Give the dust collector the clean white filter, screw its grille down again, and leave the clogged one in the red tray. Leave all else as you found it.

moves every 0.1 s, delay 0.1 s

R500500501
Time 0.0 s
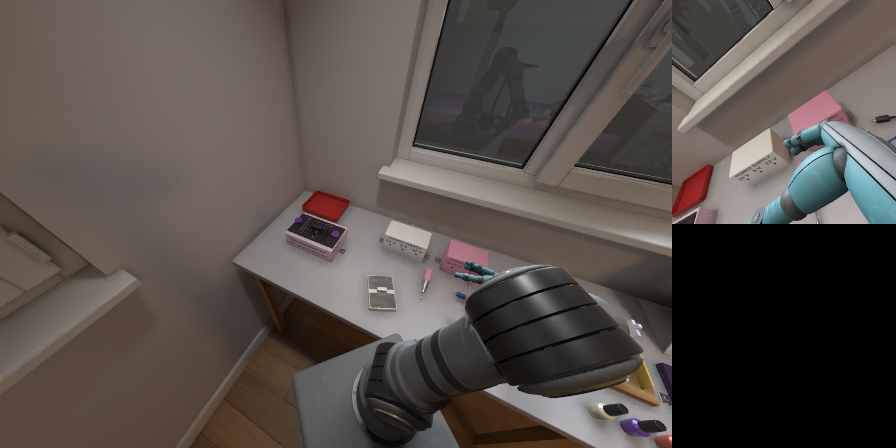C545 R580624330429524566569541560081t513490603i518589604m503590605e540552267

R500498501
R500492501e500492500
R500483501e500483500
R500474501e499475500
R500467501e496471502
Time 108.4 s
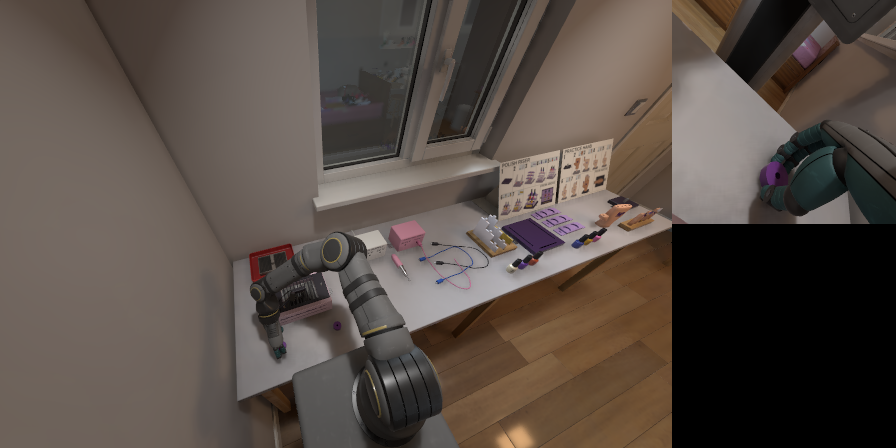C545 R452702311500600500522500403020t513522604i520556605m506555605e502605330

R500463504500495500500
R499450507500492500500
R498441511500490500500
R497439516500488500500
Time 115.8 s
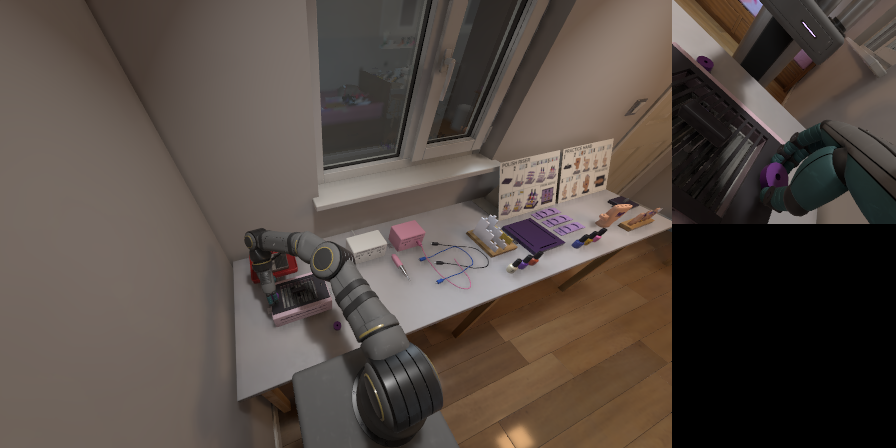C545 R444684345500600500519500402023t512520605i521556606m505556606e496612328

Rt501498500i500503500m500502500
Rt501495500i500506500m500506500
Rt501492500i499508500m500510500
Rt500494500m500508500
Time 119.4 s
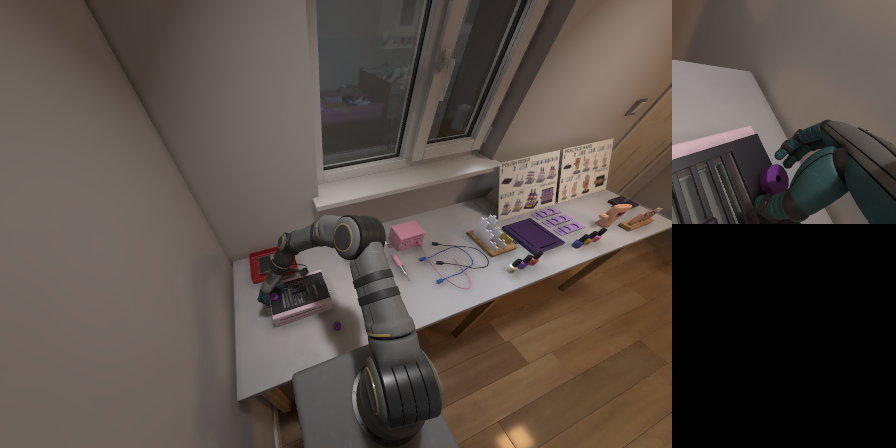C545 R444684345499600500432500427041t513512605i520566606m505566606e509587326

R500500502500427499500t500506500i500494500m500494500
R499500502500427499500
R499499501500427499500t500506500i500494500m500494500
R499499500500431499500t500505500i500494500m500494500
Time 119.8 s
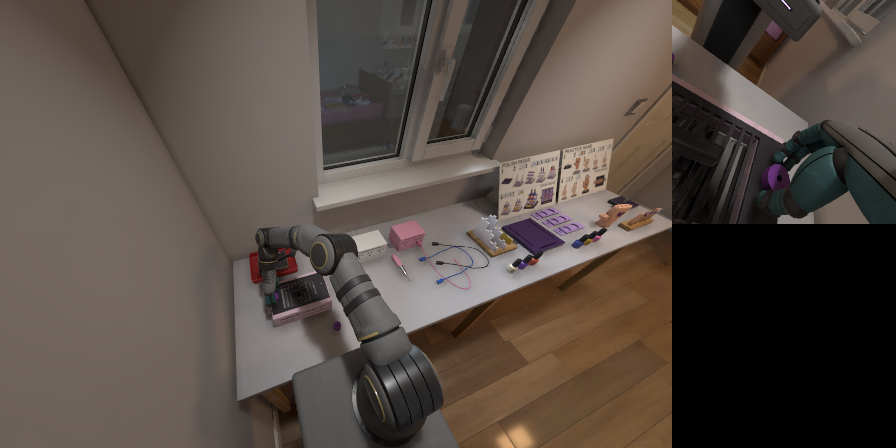C545 R444684345499600500504500400031t513517605i520561606m505561606e496601326

R498499500500450499500t500505500i500494500m500494500
Rt499501499i500494499m500499499
Ri500494499
Rt499503499i500498499m500497499
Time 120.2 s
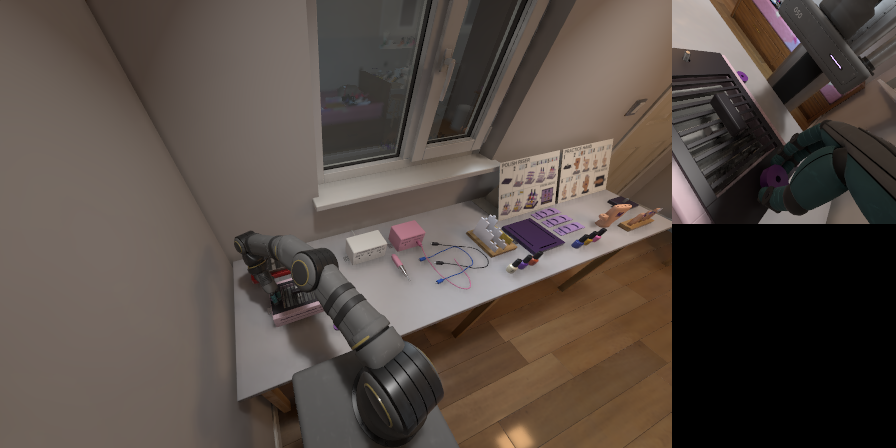C545 R444684345500600500553500415023t513520605i520555606m505557606e485608321

Rt500511498i499495499m500493499
Rt501517496i498493498m500491497
R500500500500505500500t502520494i498490497m499489496
R500500500500525500500i498489497
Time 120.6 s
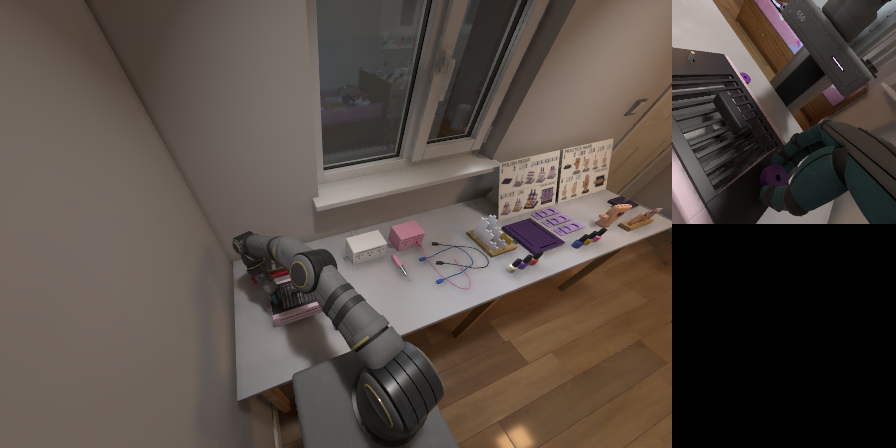C545 R444684345500600500555500416020t513522604i520554606m506556606e485609321

R500500500500548501500
R500500500500566501500
R500500500500575501500
R500500500499578501500e549456512
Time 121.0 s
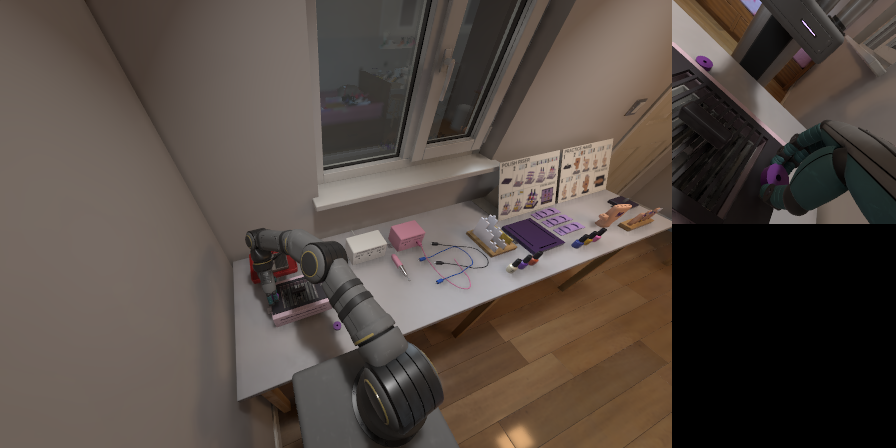C545 R444684345500600501511501401019t514523604i520554606m504556605e490605324

R500500501499579501500
R500500501499579500500
R500500501499580500500t499519494
R500500501500580500500
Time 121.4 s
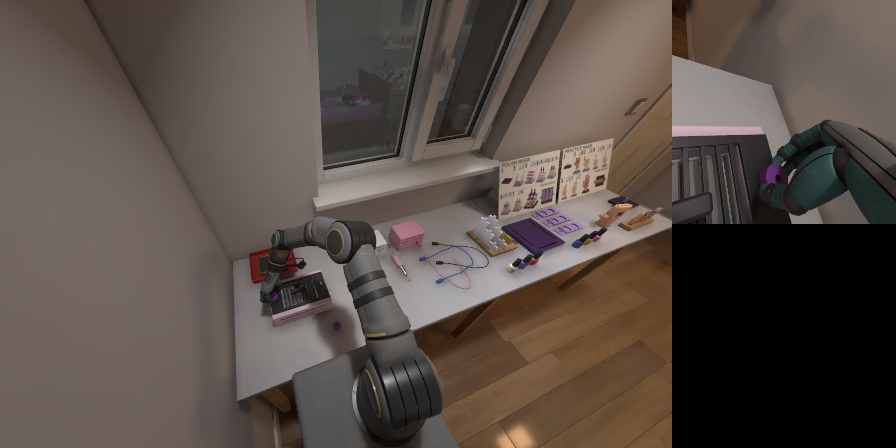C545 R443684345500600500435500424019t515522604i520554606m504555605e505592327

R501500502500579501500
R501500502500579500500
R502500502500579500500t498520494i499491497
R502501502500579500500
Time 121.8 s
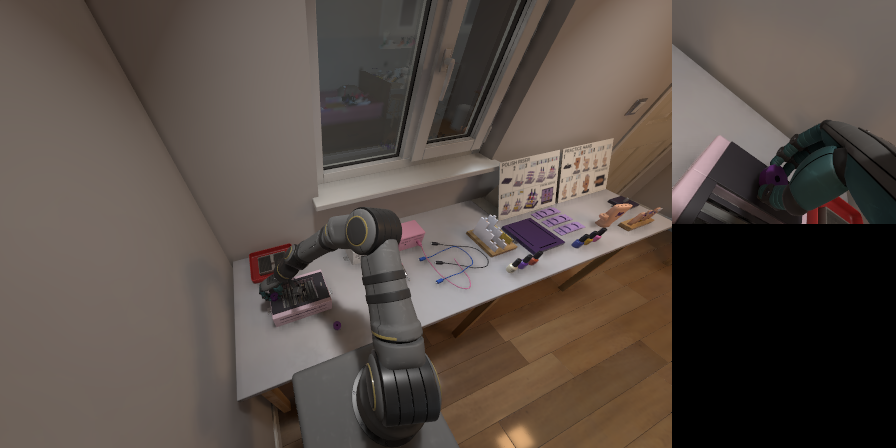C545 R443683345500600500400500499019t515522605i520553606m504554605e515580323

R503501502500578500500e504502502
R503500502500578500500
R503500502500578499500e474512504
R503500501501578499500
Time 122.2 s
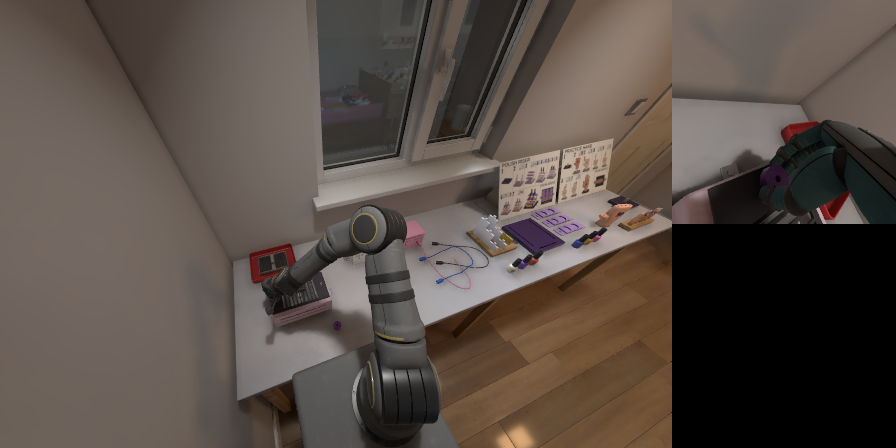C545 R443683345499600499432500573019t513522605i520553605m505555605e517578323

R503500501501578499500
R503500501501578499500e455528501
R503500500501578499500
R503500500500578499500
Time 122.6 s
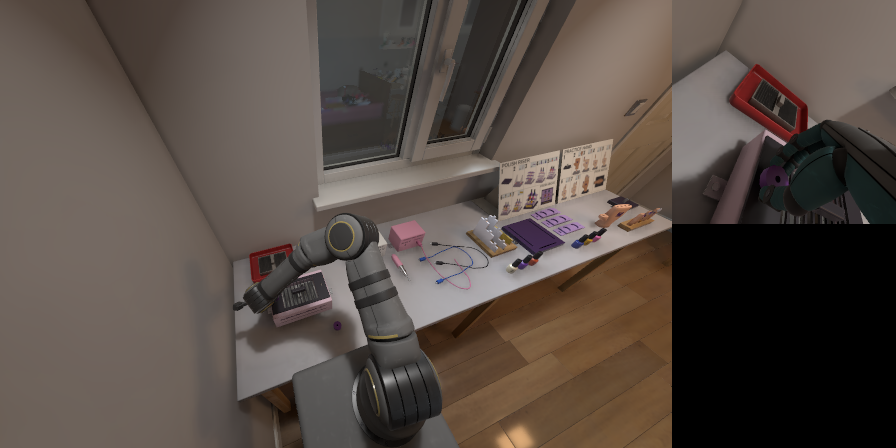C545 R443684346499600500508501600020t513521605i520552605m505555605e506584324

R502500499500578499500
R502500499500578499500
R502500499500578499500
R502500499500578499500
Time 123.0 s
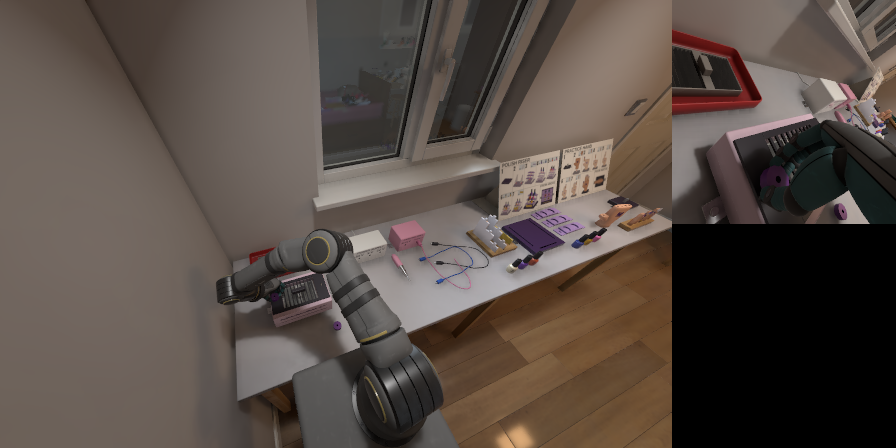C545 R444684346499600500580501561019t513521605i520552605m504555605e493595323

R501500499500578500500
R501500499500578500500
R500500499499578500500
R500500499499578501500
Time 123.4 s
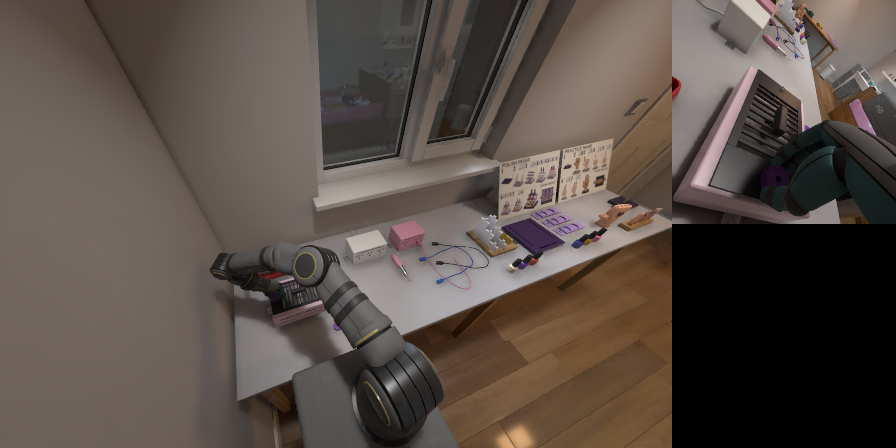C545 R444684345500600501598500482019t512522605i520553605m505555605e486607322

R500500499499578501500
R500500500500578501500
R499500500500573500500t500514496i499494498m500493497
R499500500499556500500t500504499i500498499m500498499
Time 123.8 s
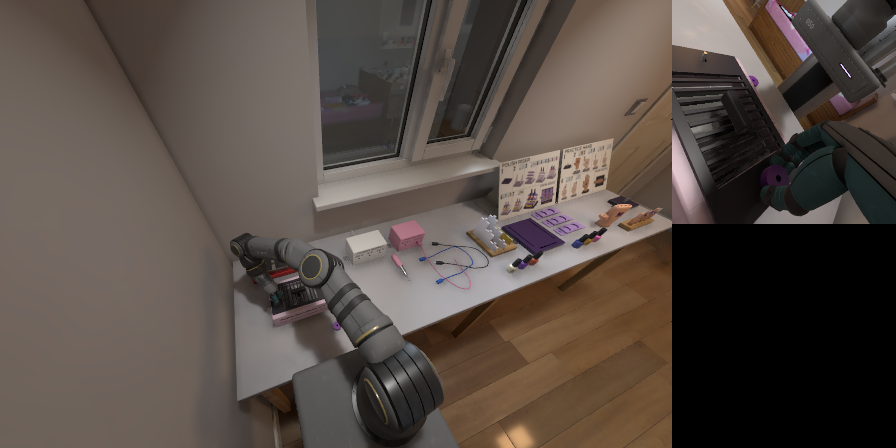C545 R444684345500600500553500415019t513522605i520553605m505556605e489614324

R499500501499536500500t500499500i500501500m500501500
Rt500498500i500501500m500501500
R499500501500508501500t500498500i499502500m500501500
Rt500498500i499502500m500502500
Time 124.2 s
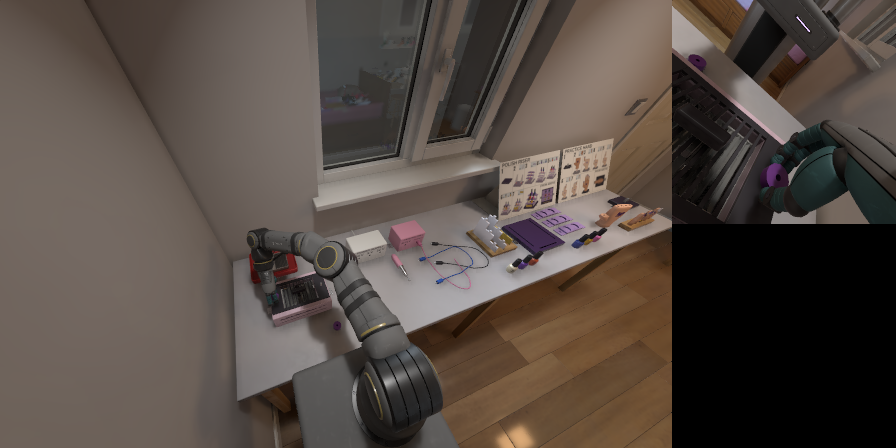C545 R444684345501600499516499401024t513520605i521555606m505558606e497613329

Rt500494500i499508500m500506500
Rt500493500i499511499m500510499
Ri499511499m500506500
Ri500505500
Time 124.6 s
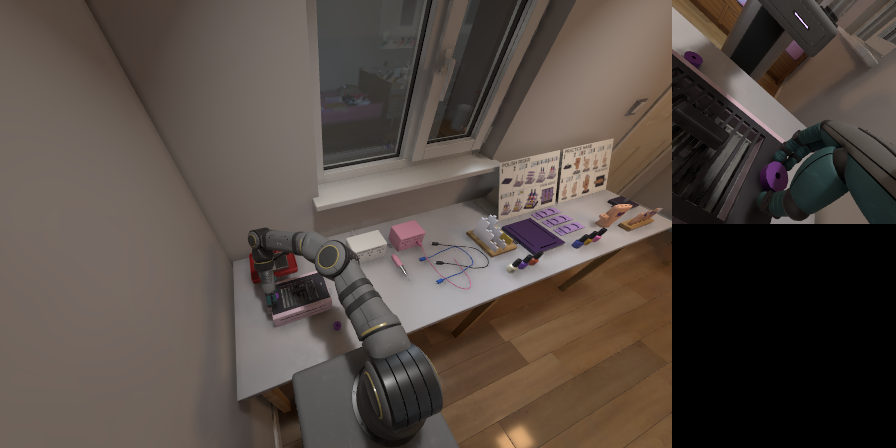C545 R444684345500600500514500401037t513515605i520564605m505565605e498613329

R501499500500493500500i500500501
R501500500500473500500
R501500500501451500500i500498500
R501500500501435500500m501500500
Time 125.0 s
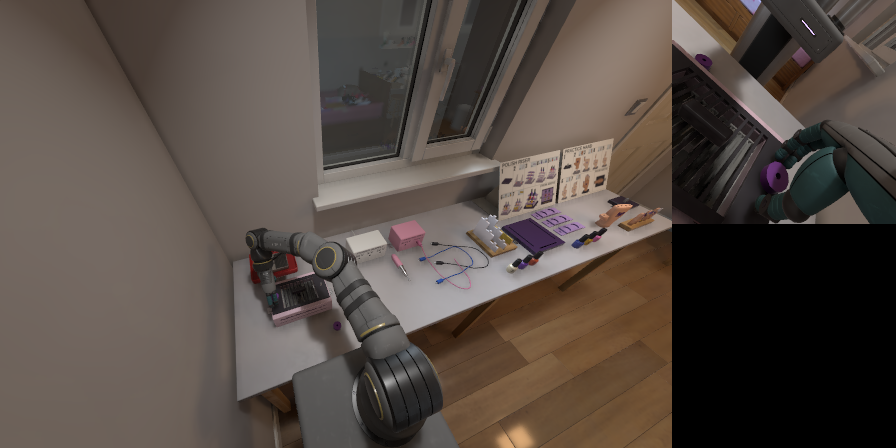C545 R444684345500600500526500404041t513513605i520566606m505566606e497613328

R500499500501427499500
R500498500500424499500
R500498500500423499500
R501498500500423499500
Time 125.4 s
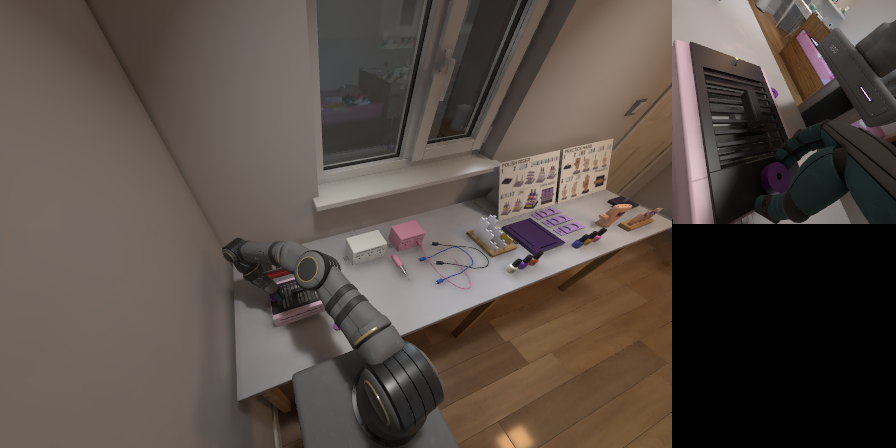C545 R444684345499600500585501447040t513513605i520566605m506566606e487613323

R501498500501423499500
R501499500501424499500
R501499500501424499500e520463504
R501499500500424499500
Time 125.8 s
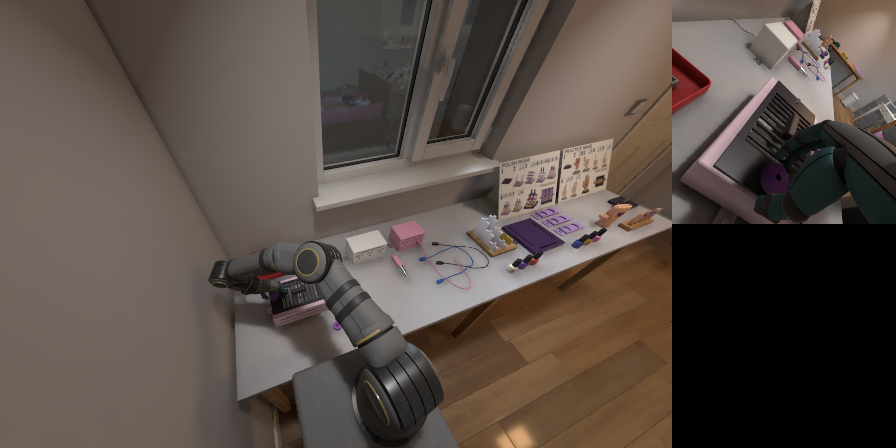C545 R444684345499600500597500526040t513513605i520566605m506566606e488603322

R501499500500424499500
R501499499500424499500
R501500499500424500500
R502500498500424500500e542467502
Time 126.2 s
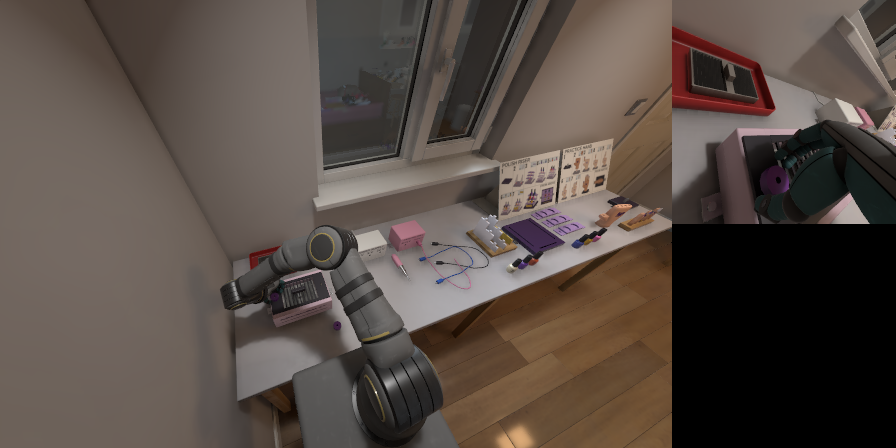C545 R443684346500600501548500588040t513513605i520566605m506566606e496592323

R502500498499424500500
R502499498500424499500
R502499498500424500500e545481500
R502500498500424500500
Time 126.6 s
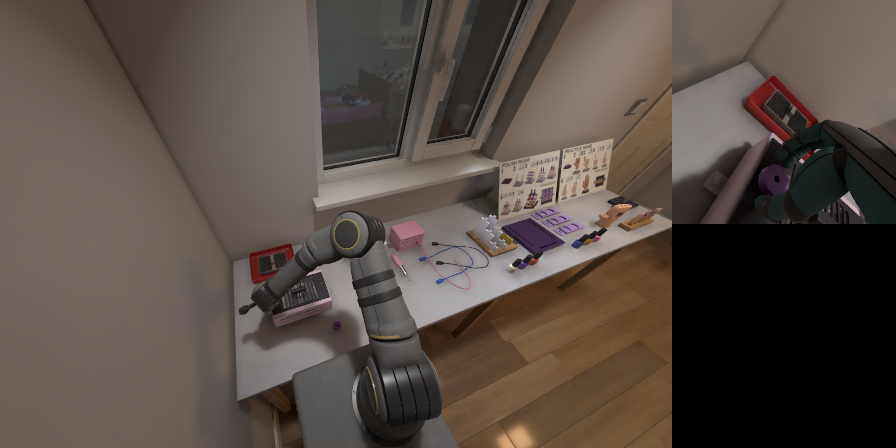C545 R443684346500600500469500595040t513513605i520566605m506566606e508582323

R502500499499424500500
R502499500499424500500
R502499501499424500500
R502498502499424501500
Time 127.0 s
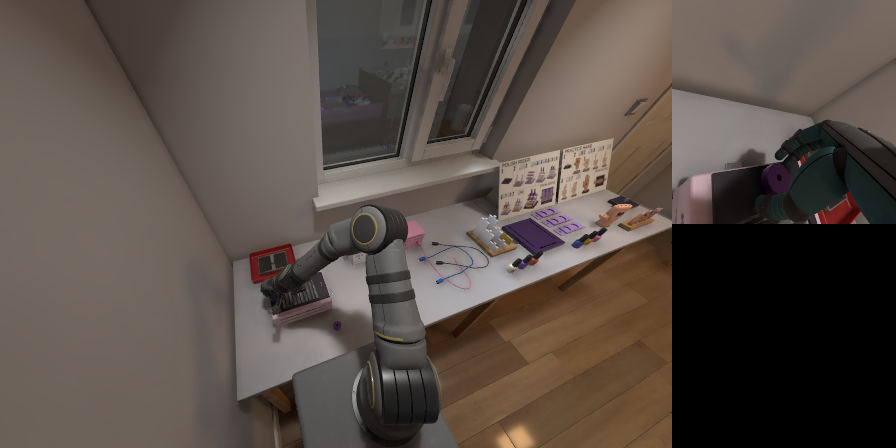C545 R443684345501600500410500543040t513513605i520566605m506566606e517578322

R502499502499424500500e482517508
R502499502499424500500
R502500502500424500500
R502500502500424500500
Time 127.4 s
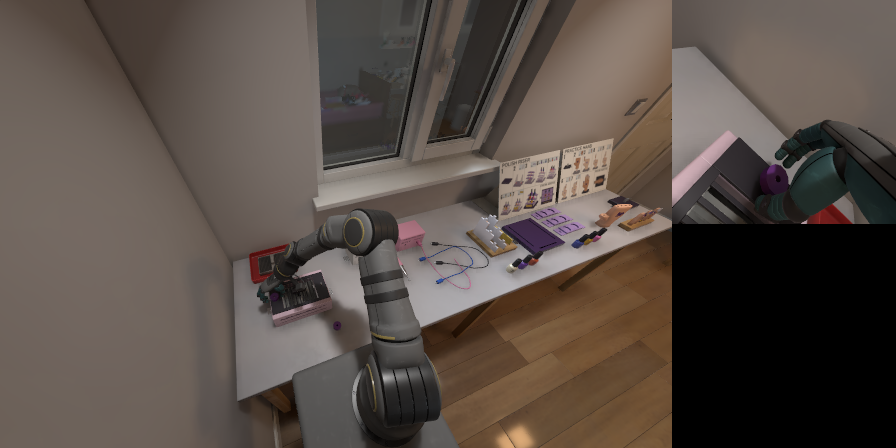C545 R443684345500600500407500464040t513513605i520566605m506566606e514581324

R502500503500424499500
R501500503500424499500
R500499502500425499500t500504500i500496500m500495500
R499499501500425499500t500505500i500495500m500494500
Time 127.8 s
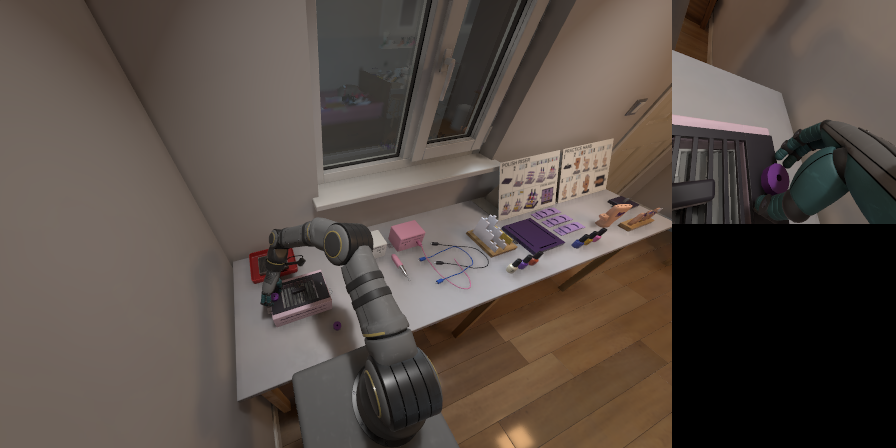C545 R444684345499600501463500407040t513513605i520566605m506566606e504594327

R499499501500425499500t500505500i500495500
R499499500500424499500t500505500i500495500m500494500
R498499500500431499500t500504500i500495500m500494500
R498499499500451499500t500504500i500495500m500494500
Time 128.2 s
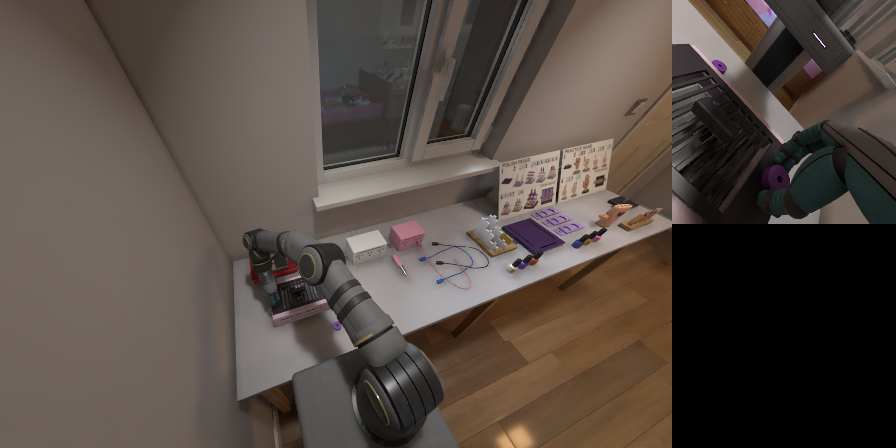C545 R444684345499600500541500409028t513518605i520559605m506559606e489606324

Rt500504500i500495500
R499500500t499500500i500495500m500500499
Ri500495500
Rt499506498i500498499m499495498
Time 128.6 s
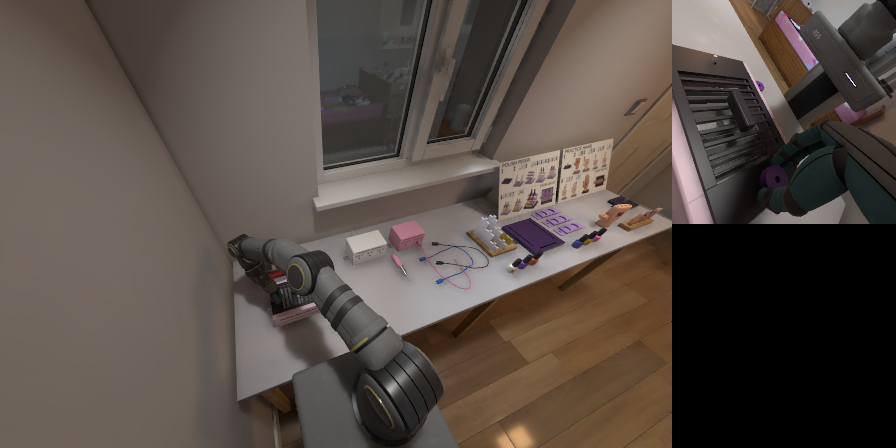C545 R444684345500600500568500427024t514519605i520555606m506557606e483609320

Rt500514497i499495498m499491498
R500500500500507500500t501519495i499492497m499489497
R500500500500527500500
R500500500500549501500t501518495i499491497m500490496
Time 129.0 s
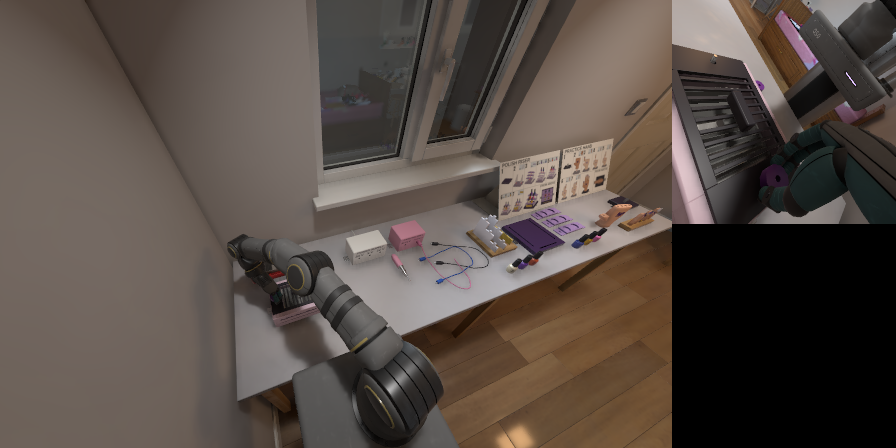C545 R444684345500600500566500425021t514521604i520554605m505555606e483609320

R500500500500566501500
R500500500500574501500t501516496i498492498e542469521
R500500501499577500500t501518494i498492497
R500500501499578500500t501519494i498491497
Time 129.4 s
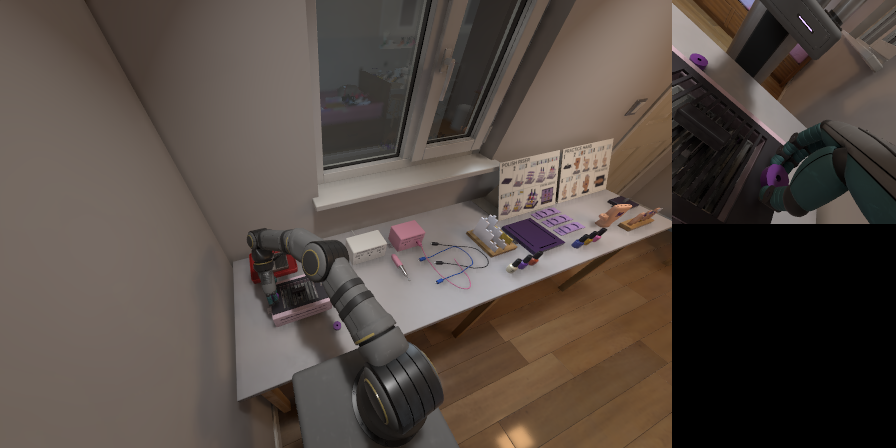C545 R444684345500600501507501400021t514521604i521554605m506555605e491605325

R500500501499579500500
R500500501500579501500
R500500501500579501500
R500500502500579501500
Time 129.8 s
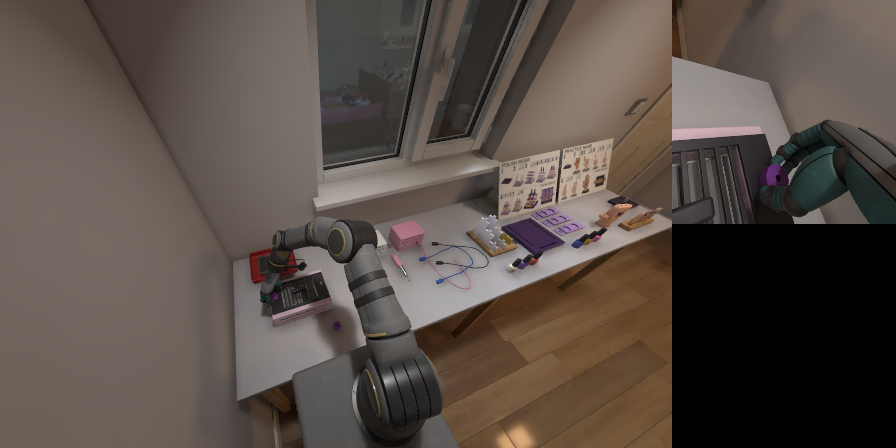C545 R443684345500600500431500427020t514521604i521554605m506555605e505591327

R500500502500578500500
R501500502500578500500
R502500502500578500500
R502500502500578500500e514495499
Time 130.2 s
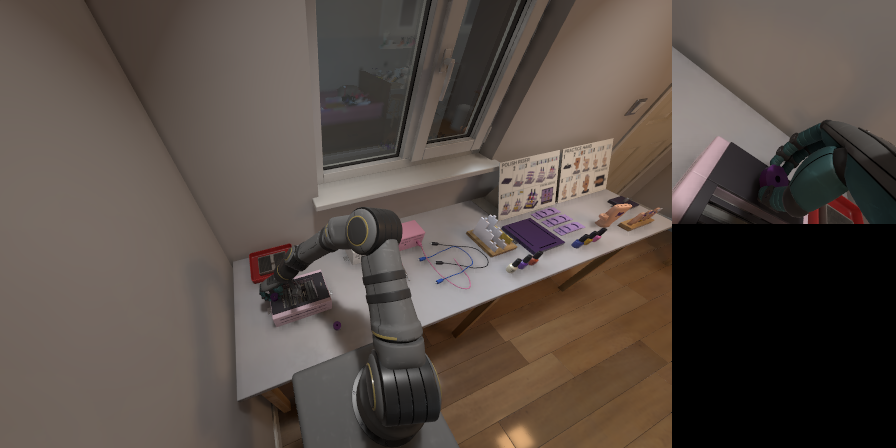C545 R443684345500600500400500502020t514520604i520553605m506554605e515580324

R503500502500578500500
R503500502500578499500e487509504
R503500502500578499500
R503500501501577499500
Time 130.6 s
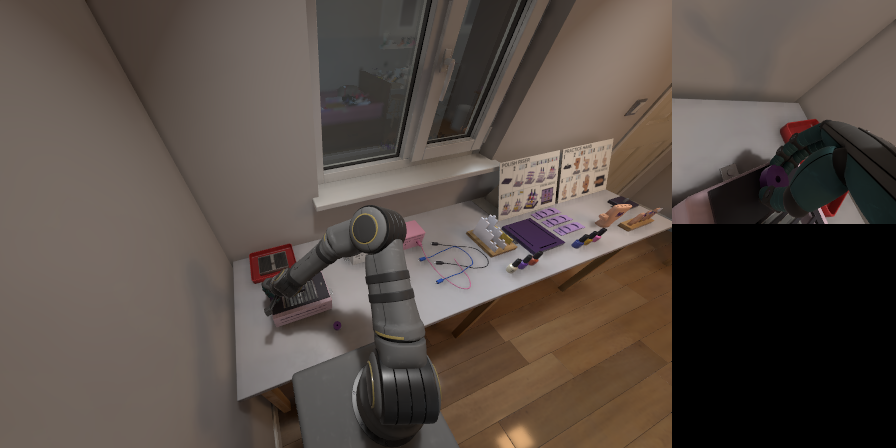C545 R443684345499600499434500575020t514521604i520553605m506554605e517579323

R503500501501577499500e457522501
R503500500501577499500
R503500500500578499500
R503500500500578499500
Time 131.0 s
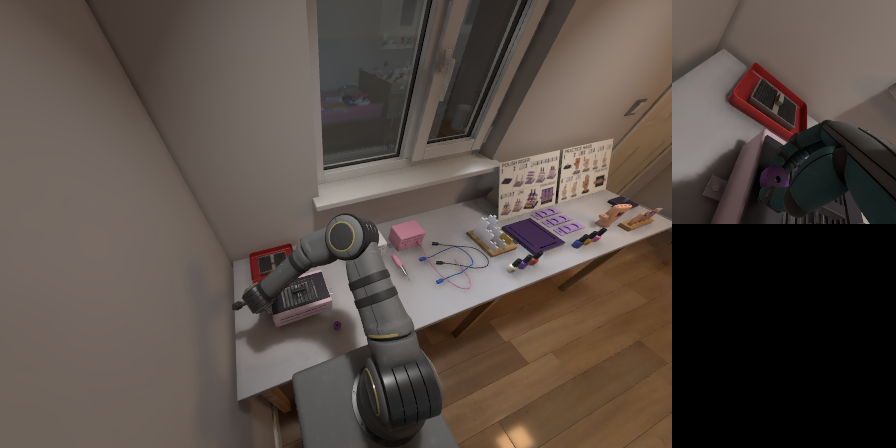C545 R443684346499600500510501599020t513521604i520552605m506554605e506585324

R502500499500577499500
R502500499500577499500e467540497
R502500499500577499500
R501500499500577500500
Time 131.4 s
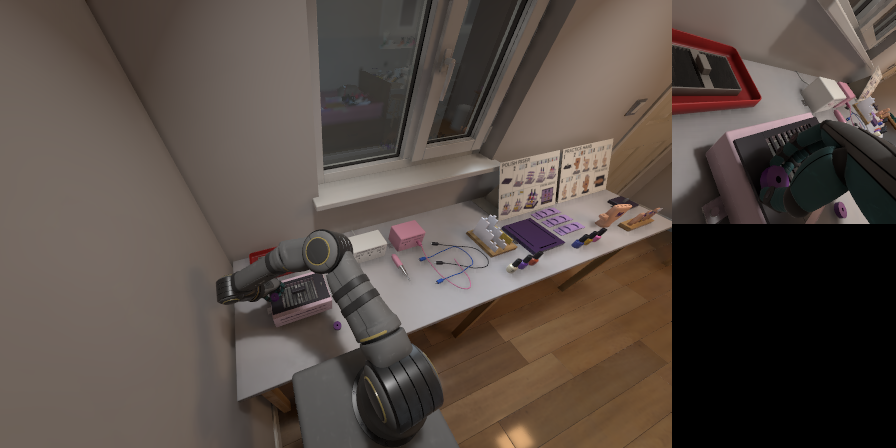C545 R444684346499600500580501560020t513521604i520552605m506555605e493595323

R501500499500577500500t503520494
R501500499500577500500
R500500499500577500500
R500500499499577500500
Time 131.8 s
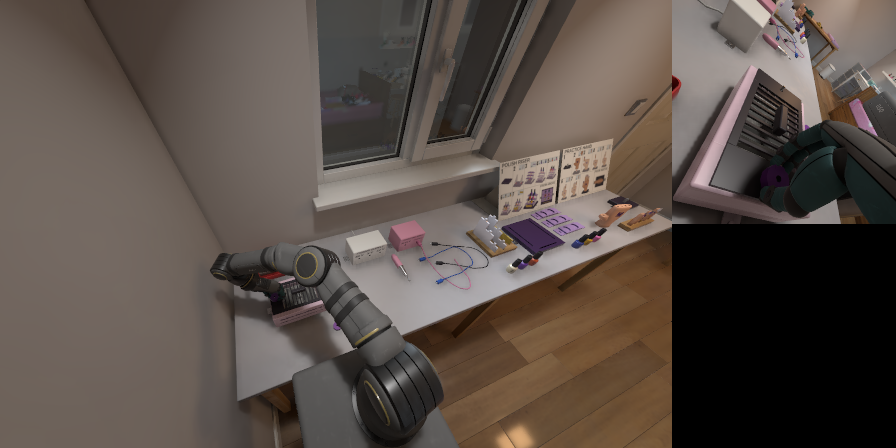C545 R444684345500600500598500482020t513521604i521553605m506555605e487608322

R500500499500577501500
R500500500500577501500
R500500500500577501500
R500500501499572500500t501513497i498494498m500493498
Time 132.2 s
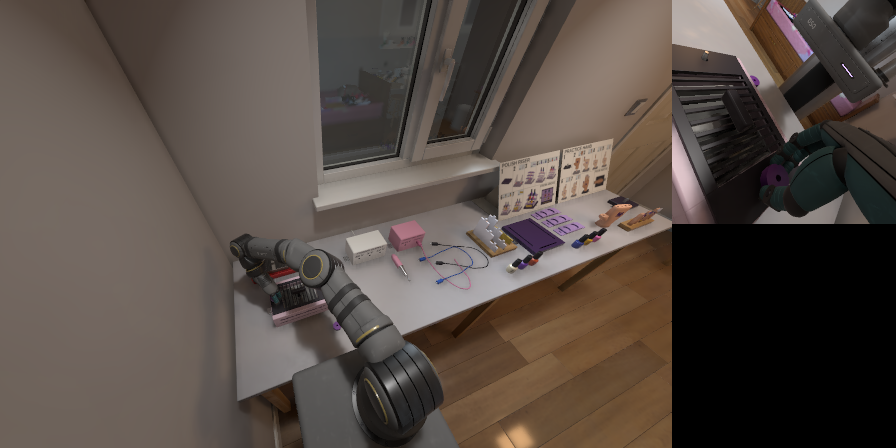C545 R444684345500600501554501416020t514522604i521553605m506555605e489615324

R499500501499554500500t501503500i500499500m500498500
R499499501499535500500t501499500i500501500m500501500e530497512
Rt502498500i500502500
Rt501498500i500502500m500501499
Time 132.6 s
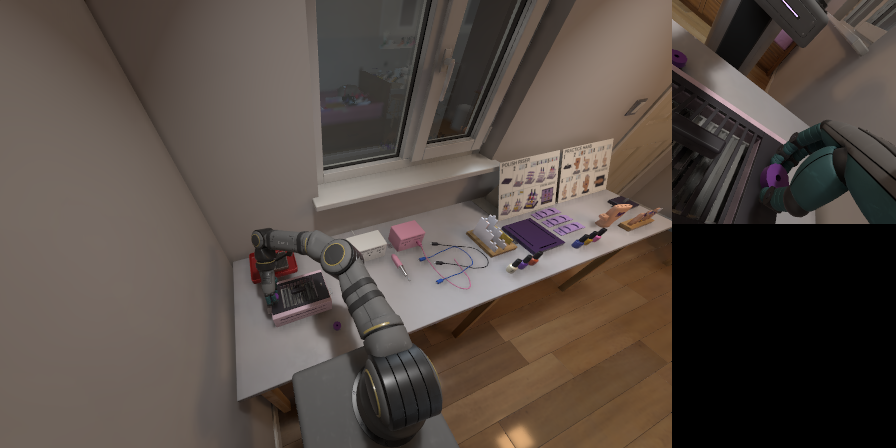C545 R444684345501600500500500400023t513520605i521555605m506557606e501613330

Rt501497500i500502500m500502500
Rt500494500i500507500m500507500
Rt499493500i499511500m499509500
Rt499495500m499507499
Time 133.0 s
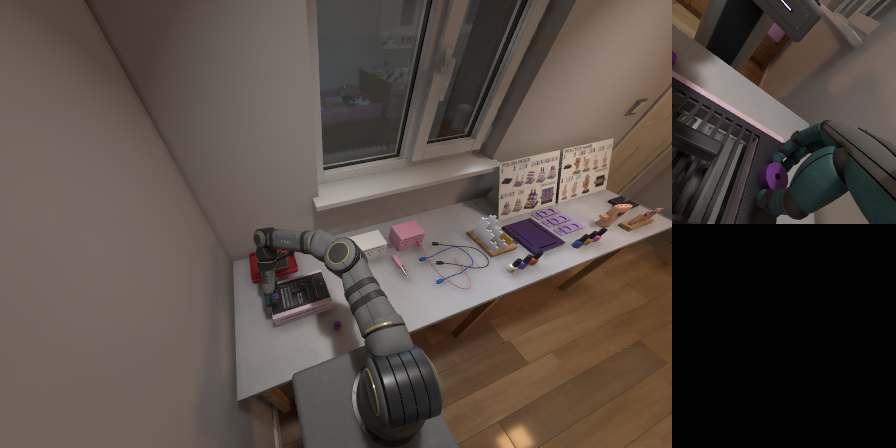C545 R444684345500600500497500400032t514516604i521560605m506561606e504613331

R501500500i499504500m500503499
R501498500m500501500
R501490500500499500500t500498500i500502500m500502500
R501481500500495500500i500502500
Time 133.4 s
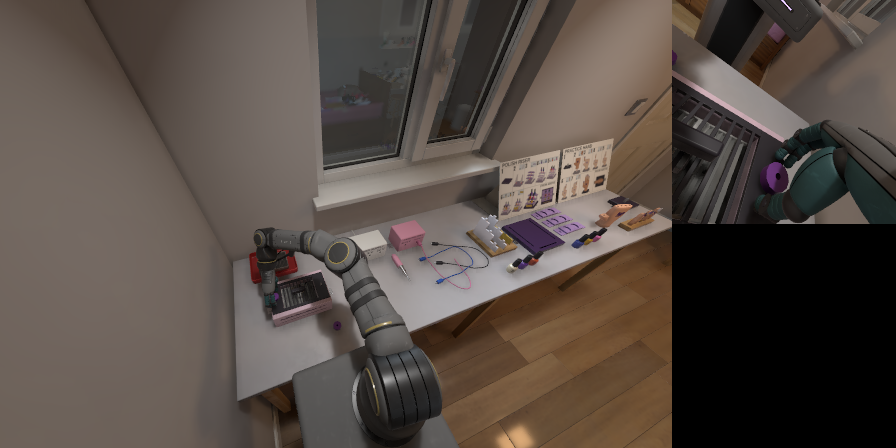C545 R444684345500600500497500400041t513513604i520566605m506566605e504613331

R501481500500479501500
R500486500500461500500
R500492500500445500500
R500496500500435500500
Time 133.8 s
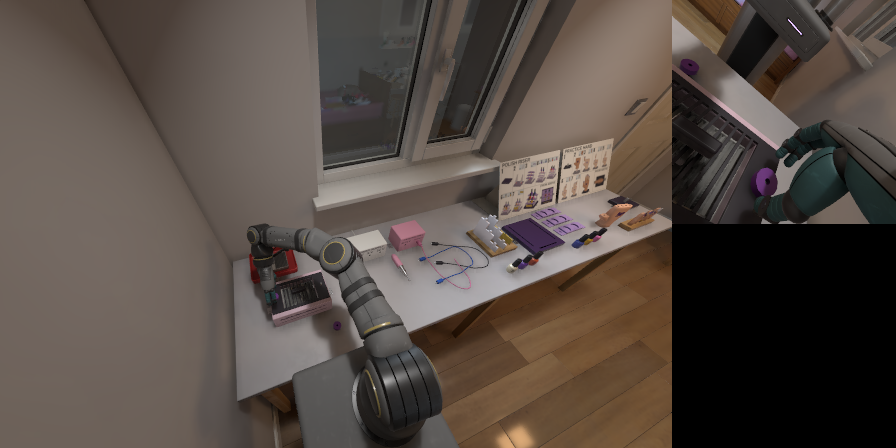C545 R444679345500600500520500402044t513511605i520568605m505568605e501611330

R500497499500430499500
R501498499500428499500
R501497500501427499500
R501498500501427499500
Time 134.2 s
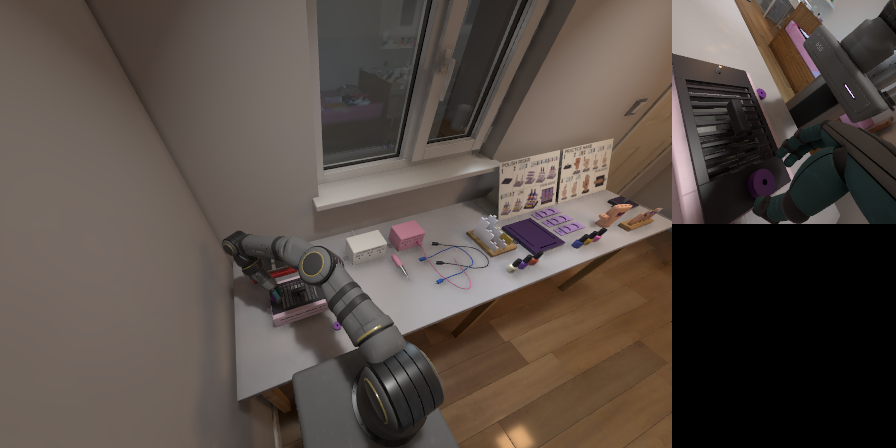C545 R444678345499600500580501440044t513511605i520568605m505568605e489612324

R501498500501427499500
R501498500500427499500
R501498500500428499500
R501498500500428499500
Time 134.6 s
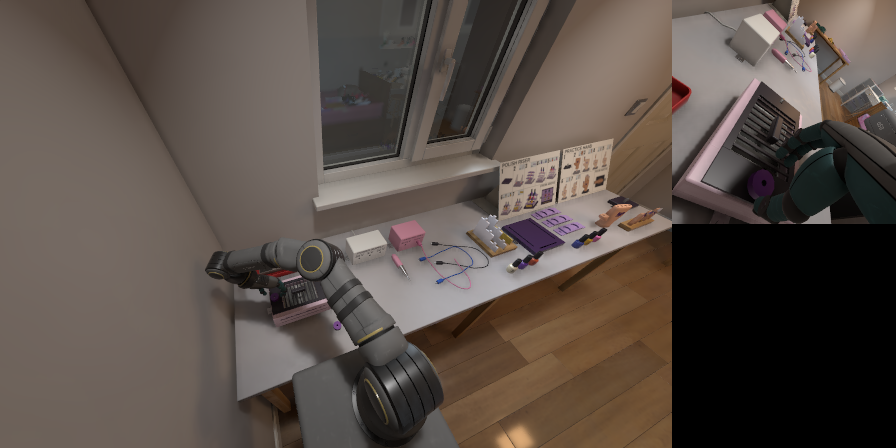C545 R444678345499600500599501513044t513511605i520568605m505568605e489604323

R501498500500428499500e529465504
R502498500500428499500
R502498499500428500500
R502498499500428500500e543467502
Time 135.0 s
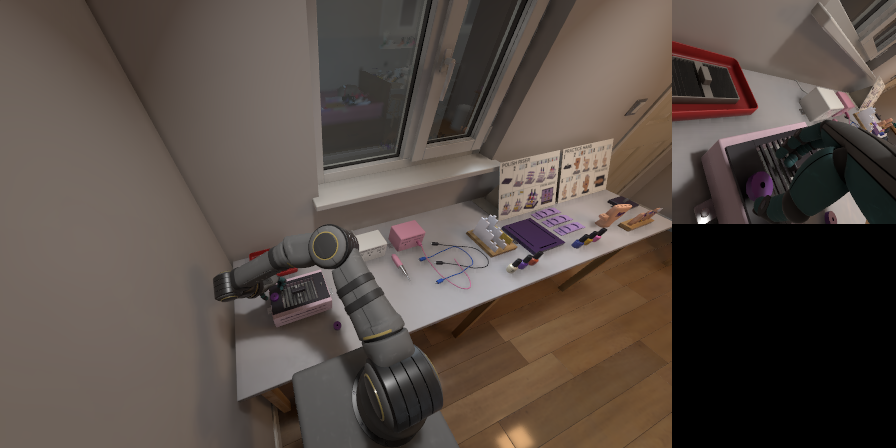C545 R444677346500600500562500578044t513511605i520568605m505568605e497593324

R502498498500428500500
R502498498500427500500e549474500
R503495498500427500500
R508493497500427500500e555477493
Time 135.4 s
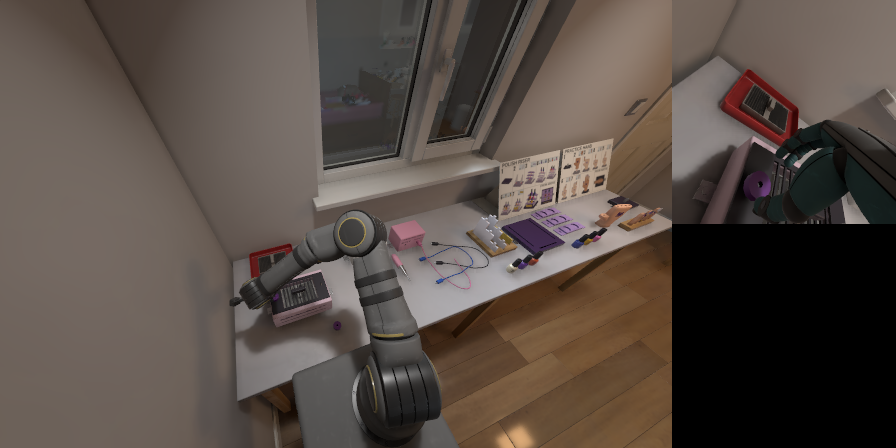C545 R444677346500600500490500600044t513511605i520568605m505568605e510583324

R526493492500428500500e561474486
R546495486500428500500e563472478
R562497481499428500500
R570498478499428500500
